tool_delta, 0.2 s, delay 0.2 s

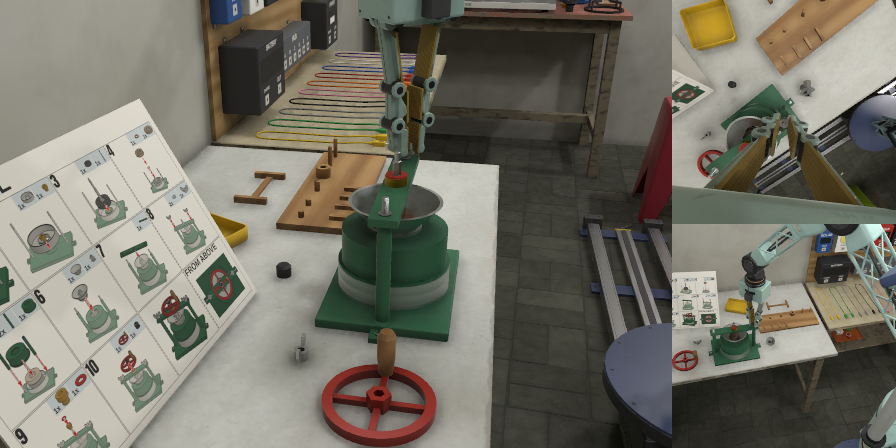R 97 325 974, 0 100 0, 84 0 55, 16. Camera 517, 0 43 90, 100 1 0

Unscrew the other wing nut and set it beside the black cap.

R500500493500500496484
